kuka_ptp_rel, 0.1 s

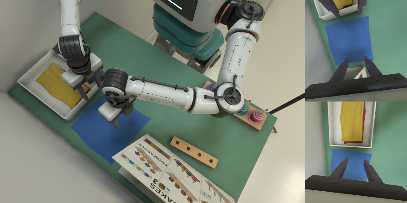R joints 95 9 -88 67 -91 92 -36, 558 -27 902, 9 0 -100, -99 -6 -9, 62. L joints 88 28 -78 82 82 -98 -33, 546 143 902, 9 0 -100, -99 -7 -9, 62. Torso joints 283. Base. Camera 612 363 1590, -26 -26 -93, -71 71 0

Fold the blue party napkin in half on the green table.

R: PTP_REL {A1 0.00, A2 -0.05, A3 -0.01, A4 -0.06, A5 0.00, A6 0.01, A7 -0.01}
SET_base({forward 2.2, left 0.0, turn_left 0.24})
